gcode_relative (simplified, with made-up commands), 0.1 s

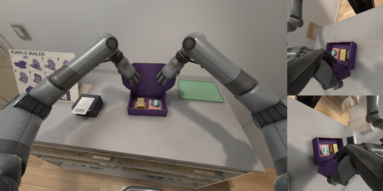R 621 -102 1016, 46 0 -89, -53 81 -27, 54, tips 16 11 123, 27 82 125, 6 82 125, -16 82 121. L 621 114 1009, 45 0 -89, 53 81 27, 54, tips 16 -11 124, 27 -81 125, 6 -82 125, -16 -83 121. Base. Camera 132 4 1386, 70 4 -71, 5 -100 0

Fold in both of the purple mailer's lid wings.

T1 G91 G1 X-2.1 Y1.1 Z1.1 A1.6 B-0.1 C-3.0 S51.2
T1 M100 (thumb) 0.1 2.4 0.0
T1 M100 (index) -0.1 -1.2 0.0
T2 G91 G1 X-2.6 Y-1.6 Z0.6 A-1.6 B0.2 C3.2 S50.6
T2 M100 (thumb) 0.2 -1.0 -0.1
T2 M100 (index) -0.4 1.2 0.0
